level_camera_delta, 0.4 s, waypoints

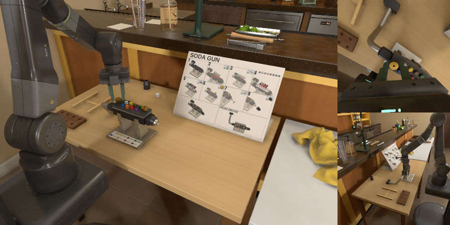R -217 482 877, 0 100 0, 99 0 14, 32. Base. Camera 1416, -1 54 84, 100 2 0

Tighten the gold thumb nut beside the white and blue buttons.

R500500500500399499500 B500500500
